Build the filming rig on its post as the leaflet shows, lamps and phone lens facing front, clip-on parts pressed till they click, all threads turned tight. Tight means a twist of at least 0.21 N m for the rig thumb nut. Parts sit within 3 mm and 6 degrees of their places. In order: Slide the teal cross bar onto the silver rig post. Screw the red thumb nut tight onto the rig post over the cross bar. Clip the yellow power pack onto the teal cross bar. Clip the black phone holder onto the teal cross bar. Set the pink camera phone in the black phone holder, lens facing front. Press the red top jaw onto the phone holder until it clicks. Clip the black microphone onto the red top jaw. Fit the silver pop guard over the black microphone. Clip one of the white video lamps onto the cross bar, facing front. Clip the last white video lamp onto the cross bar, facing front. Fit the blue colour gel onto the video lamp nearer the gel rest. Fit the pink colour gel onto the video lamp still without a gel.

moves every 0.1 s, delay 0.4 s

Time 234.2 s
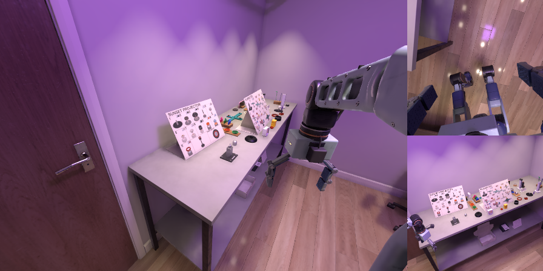C528 R569593341499600499599500490138e540508260 E506528

hold
R500498500
R500493500e500493500
R500486500e500485500
R500481500e500480500
R500477500e500480500
R500475500e500480499
R500477500e500480500
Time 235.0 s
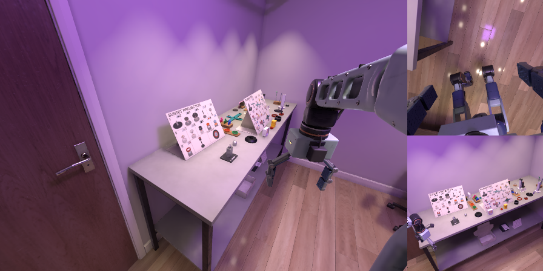C528 R569593341499600500599500490138e540509260 E506528

R500480500e500480500
R500480500e500480500
R500481500e500480500
R500481500e500480500
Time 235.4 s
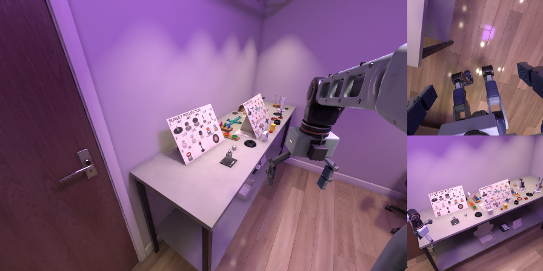C528 R569592341499600500599501490138e540509259 E506528

R500481500e500480500
R500480500e500480500
R500480500e500480500
R500480500e500480500
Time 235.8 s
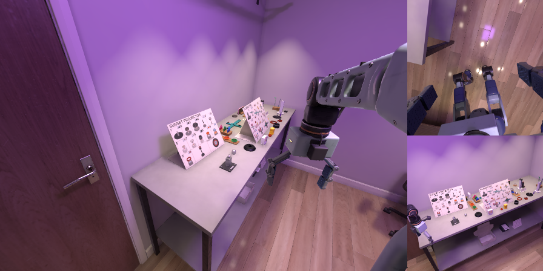C528 R569592341499600500599501490138e540509259 E506528

R500482500e500480501
R500487500e501480501
hold
R500499500
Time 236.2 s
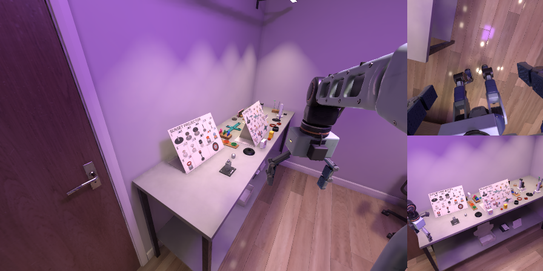C528 R569592341499600499599501490138e540509259 E506528

hold
hold
hold
hold
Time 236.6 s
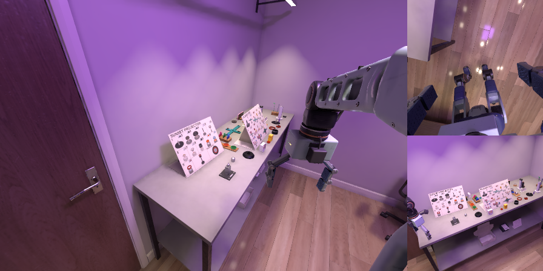C528 R569594341499600499599501490138e541508260 E506528

E496512
E488535
E480560
E477569
E482555
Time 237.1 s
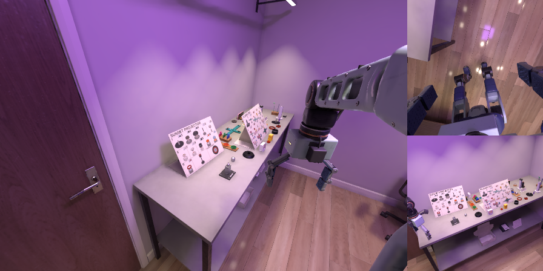C528 R569593341499600499599501490138e540508260 E506528

hold
hold
hold
hold
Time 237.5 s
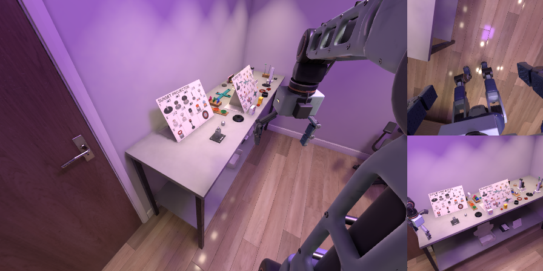C543 R559587348499600499600501499138e537502265 E501543

hold
hold
hold
hold
B501499501
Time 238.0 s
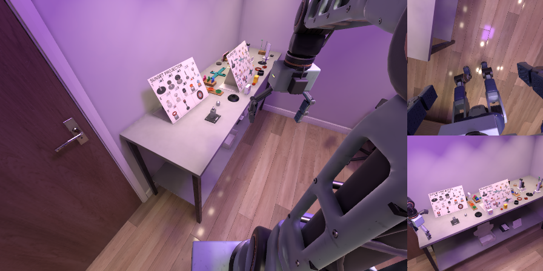C546 R557586350499600499600501500138e537501266 E500546

B502497502
B503495503
B504493504
B504492505
B505491506
B506490506
B507488507
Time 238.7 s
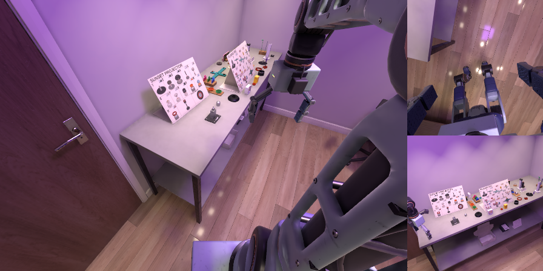C546 R557586350500600499600500500138e537501266 E500546

B508487508
B509486510
B510484511
B511482511
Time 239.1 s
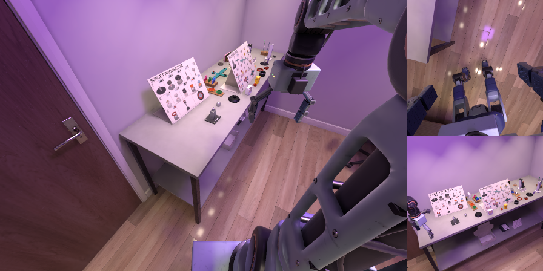C546 R557586350500600499600500500138e537501266 E500546

R501500500 B511481512
B512480513
B513479514
B514477514
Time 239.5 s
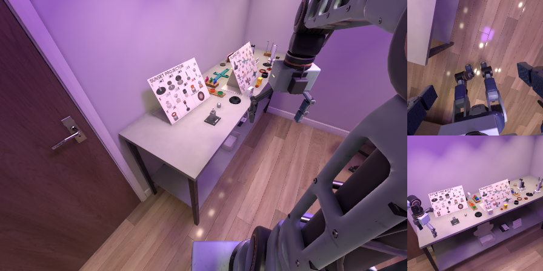C546 R557586350500600499600500500138e537501266 E500546

B515476515
B515475516
B516474517
B517473517
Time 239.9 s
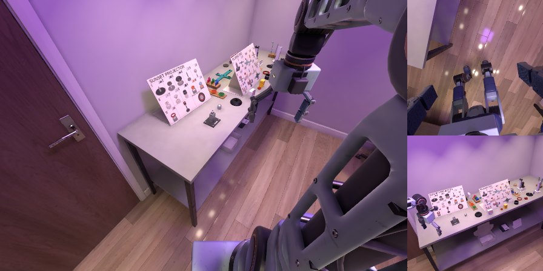C546 R557586350500600499600500500138e537501266 E500546

B517471518
B518470519
B519470519
B520469520
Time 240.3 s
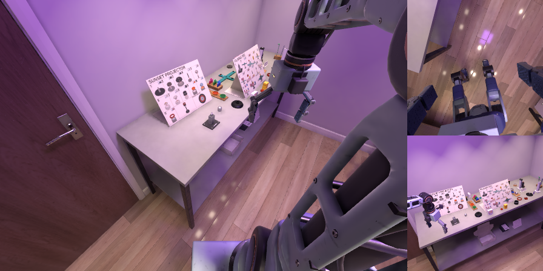C546 R557586350500600499600500500138e537501266 E500546

B520468521
B520467521
B521466522
B521465522
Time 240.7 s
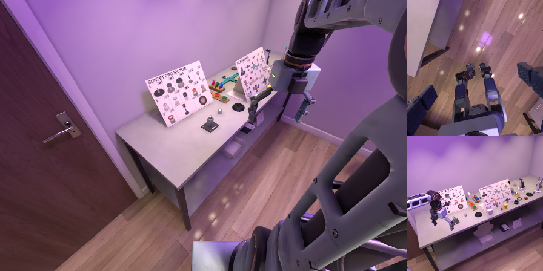C546 R557586350500600499600500500138e537501266 E500546

B522464523
B523463523
B523463524
B522464524
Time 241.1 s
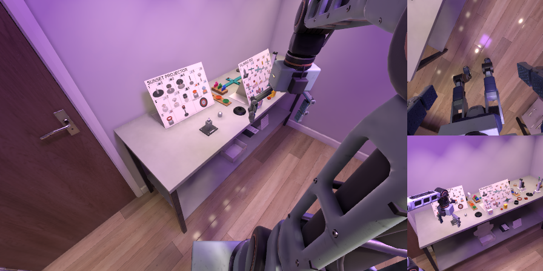C546 R557586350500600499600500500138e537501266 E500546

B523463524
B524462524
B524461525
B524461525
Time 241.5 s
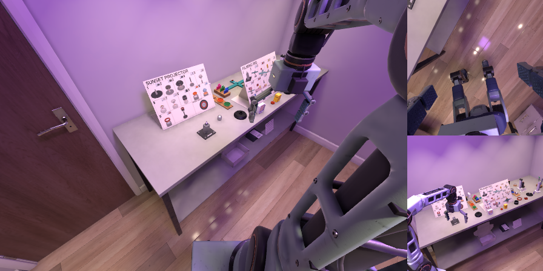C546 R557586350500600499600500500138e539501267 E500546

B525460526
B525460526
B525459526
B525460525
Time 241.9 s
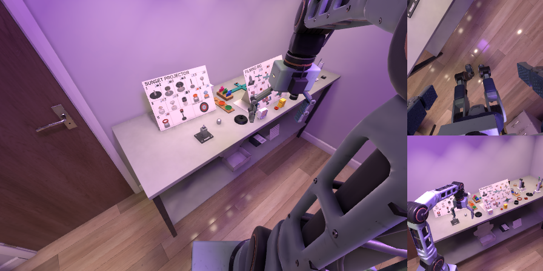C546 R557586350500600499600500500138e539501267 E500546

B525460525
B525460525
B525460526
B525460526
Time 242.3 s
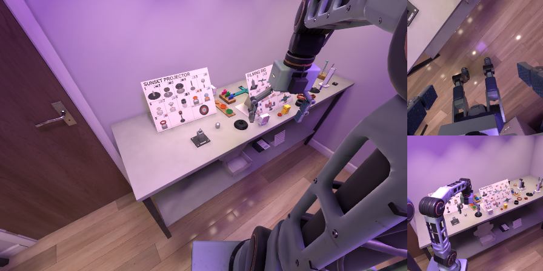C546 R557586350500600499600500500138e537501266 E500546

B525460526
B525460526
B524460525
B524460525
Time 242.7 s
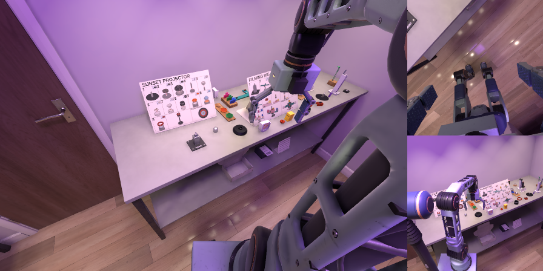C546 R557586350500600499600500500138e537501266 E500546

B525461525
B525462525
B524462525
B523462525
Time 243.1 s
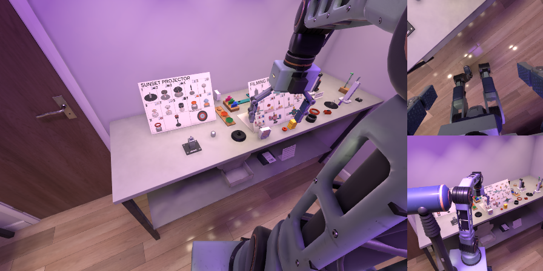C546 R557586350500600499600500500138e537501266 E500546

B523462524
B522463523
B522464523
B522465523
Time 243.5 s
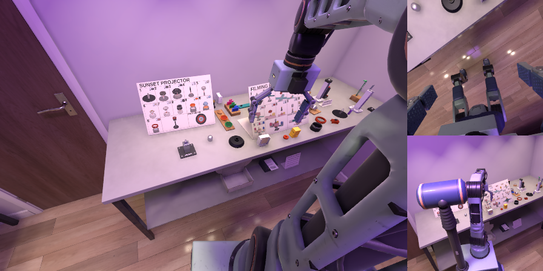C546 R557586350500600499600500500138e537501266 E500546

B522466522
B521467521
B520467521
B520467521
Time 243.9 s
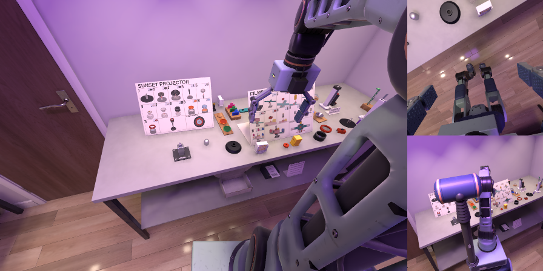C546 R557586350500600499600500500138e537501266 E500546

B519469520
B518470519
B517471518
B518471518
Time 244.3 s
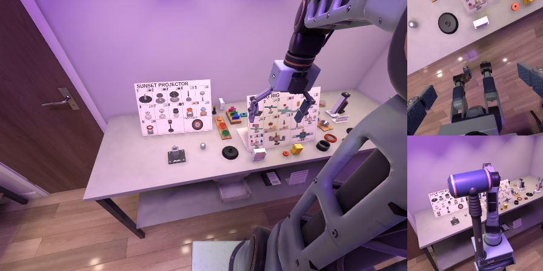C546 R557586350500600499600500500138e538501267 E500546

B517473518
B516474517
B515475516
B514477515
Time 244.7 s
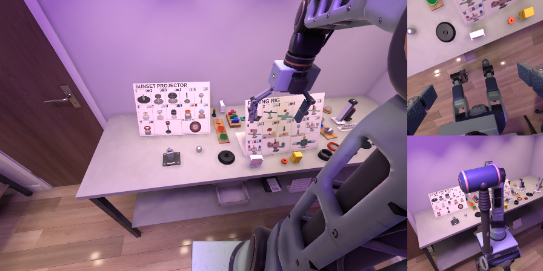C546 R557586350500600499600500500138e537501266 E500546

B514478514
B513478513
B512480513
B511481512
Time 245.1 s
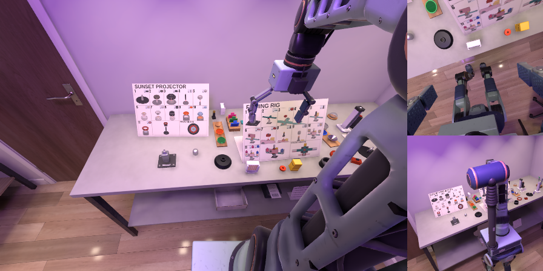C546 R557586350500600499600500500138e537501266 E500546

B510483511
B510484510
B509485509
B508487508
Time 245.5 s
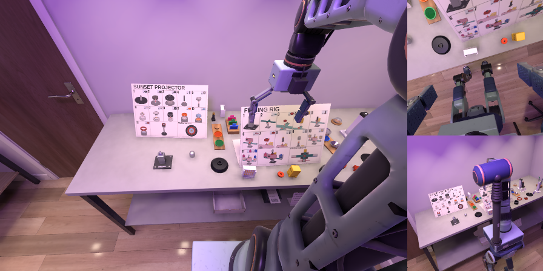C546 R557586350499600499600501500138e537501266 E500546

B507489508
B506490507
B505491506
B504493504
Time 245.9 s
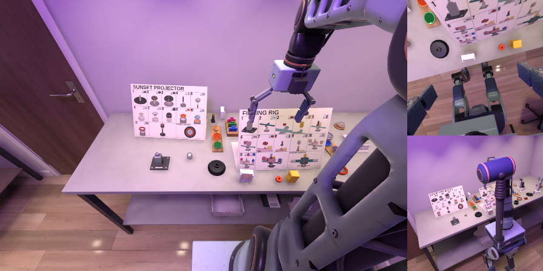C546 R557586350499600499600501500138e537501266 E500546

B504494503
B503495503
hold
hold
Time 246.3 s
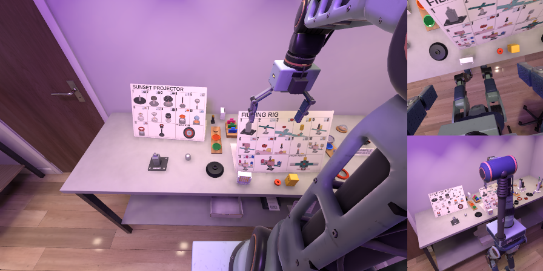C546 R557586350499600499600501500138e537501266 E500546

hold
hold
hold
R507502517500500500460
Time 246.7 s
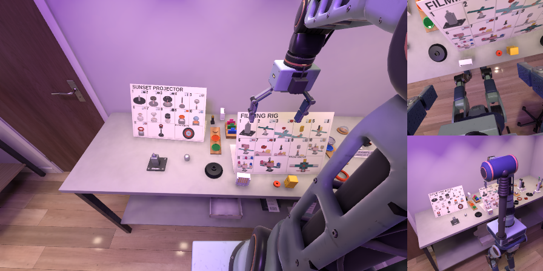C546 R557586350499600499600501500138e537501266 E500546

R516503534500500500460
R524507544500500500460
R527509544500501500460
R528508544501501500460
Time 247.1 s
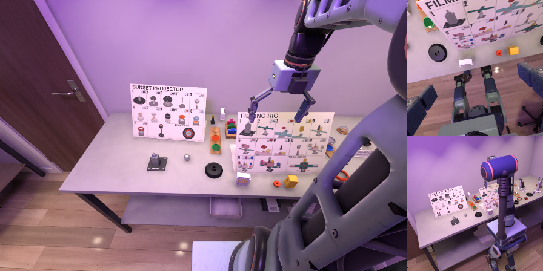C546 R557586350499600499600501500138e537501266 E500546

R528508546501500500460
R528508547501500499460
R527508547
R526511546
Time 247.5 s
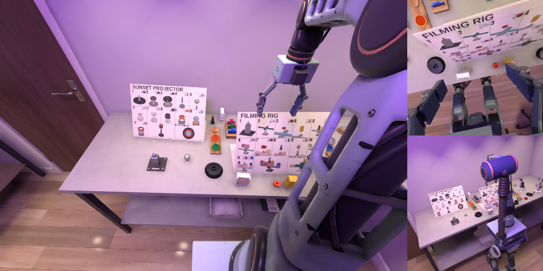C546 R566589367499600499600501500101e544505284 E500546

R525516544501501500500
R522526540
R519535535
R517541531
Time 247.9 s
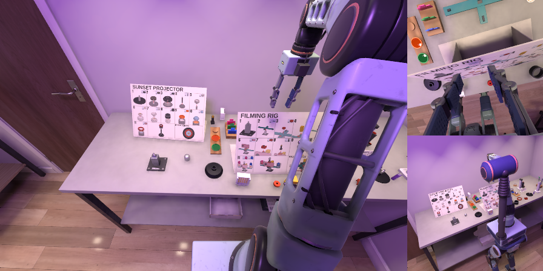C546 R577592387499600499600501500046e552516304 E500546

R516543527502501499500
R515545525
R514547524
R512549520
